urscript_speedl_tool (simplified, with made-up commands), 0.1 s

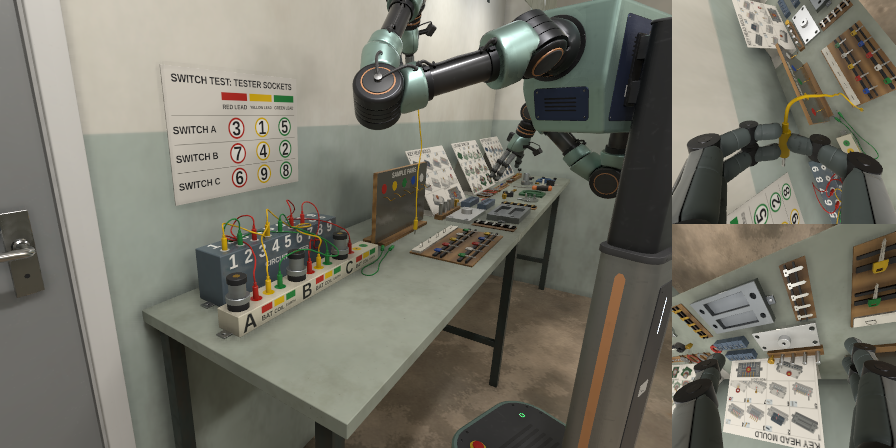R 628 197 1421, -11 89 43, -78 19 -59, 126, tips 0 -75 146, 12 74 147, -12 74 147. L 175 -96 1127, 2 76 65, 34 61 -72, 4, tips 0 12 129, 12 -10 130, -12 -10 130. Base. Camera 420, 0 28 96, 100 -1 0

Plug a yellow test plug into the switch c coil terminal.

right: speedl(in_tool([0.000, 0.000, 0.000, 0.00, 0.00, 0.00]), a=5)
right: rq_move(0)
right: set_thumb([0.000, 0.000, 0.000])
right: set_index([0.000, 0.000, 0.000])
right: set_middle([0.000, 0.000, 0.000])
left: speedl(in_tool([0.024, -0.013, 0.171, 0.38, 0.30, -0.02]), a=5)
left: rq_move(255)
left: set_thumb([0.000, 0.000, 0.000])
left: set_index([0.000, 0.000, 0.000])
left: set_middle([0.000, 0.000, 0.000])
set_base([0.000, 0.000, 0.00])
